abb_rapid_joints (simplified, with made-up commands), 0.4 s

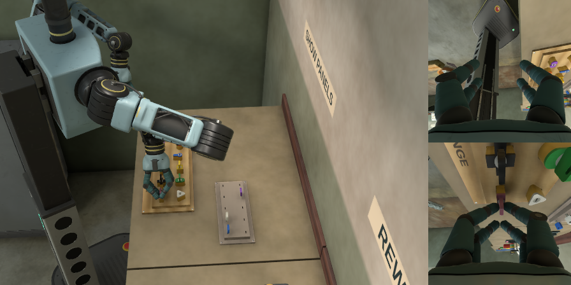R joints 68 41 -123 130 -120 92 -50, 182 -218 67, -20 -43 -88, 88 -48 4, 5, tips 18 -8 130, 19 14 131, -19 9 130, -19 -8 131. L joints 62 78 -97 136 -94 65 9, 230 189 133, -30 -31 -90, 72 -70 0, 64, tips 18 40 131, 19 -40 131, -19 -40 131, -19 40 131. Torso joints 850. Base. Camera -209 -1192 1255, 38 62 -68, 85 -53 -1
T_ROB_R: MoveAbsJ [67.8,41.0,-123.0,130.4,-119.8,91.6,-50.0], v10, fine, tool0;
T_ROB_R: g_MoveTo 5.2;
T_ROB_R: Set_thumb [17.8,-7.7,129.7];
T_ROB_R: Set_index [18.6,13.7,130.7];
T_ROB_R: Set_middle [-18.6,8.5,130.3];
T_ROB_R: Set_ring [-18.6,-7.6,130.7];
T_ROB_L: MoveAbsJ [61.6,77.7,-96.6,135.6,-93.7,64.9,9.2], v10, fine, tool0;
T_ROB_L: g_MoveTo 64.4;
T_ROB_L: Set_thumb [18.1,40.2,130.9];
T_ROB_L: Set_index [18.6,-40.4,131.3];
T_ROB_L: Set_middle [-18.6,-40.0,131.4];
T_ROB_L: Set_ring [-18.6,40.2,131.1];
Set_torso [850.0];
Set_base [0.0,0.0,0.0];

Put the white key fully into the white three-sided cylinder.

T_ROB_R: MoveAbsJ [75.5,51.2,-122.2,135.9,-116.4,93.6,-57.8], v150, fine, tool0;
T_ROB_R: g_MoveTo 21.2;
T_ROB_R: Set_thumb [18.0,-18.6,130.5];
T_ROB_R: Set_index [18.6,18.4,131.3];
T_ROB_R: Set_middle [-18.6,17.7,131.3];
T_ROB_R: Set_ring [-18.6,-17.4,130.8];
T_ROB_L: MoveAbsJ [61.6,77.7,-96.6,135.7,-93.8,64.8,9.3], v10, fine, tool0;
T_ROB_L: g_MoveTo 64.7;
T_ROB_L: Set_thumb [18.1,40.4,130.9];
T_ROB_L: Set_index [18.6,-40.1,131.5];
T_ROB_L: Set_middle [-18.6,-39.8,131.6];
T_ROB_L: Set_ring [-18.6,40.6,131.1];
Set_base [0.1,0.0,0.0];
